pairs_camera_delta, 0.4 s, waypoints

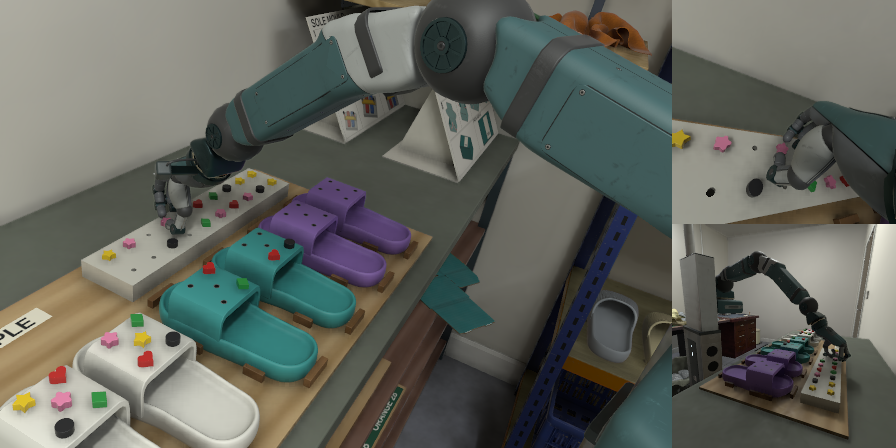R -263 1 881, -31 86 41, -54 -51 67, 11, tips 17 28 107, 18 65 108, 7 43 74. Base. Camera 518, 16 -85 -50

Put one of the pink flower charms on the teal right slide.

position x=-1 y=+5 z=+3 rotation rx=+0.0 ry=+0.1 rz=+0.0 grip=-7 thumb thumb_x=+1 thumb_y=+2 thumb_z=+0 index index_x=+1 index_y=-8 index_z=+0 middle middle_x=+0 middle_y=+0 middle_z=+0 | base forward=+1 left=+0 turn_left=+0.0
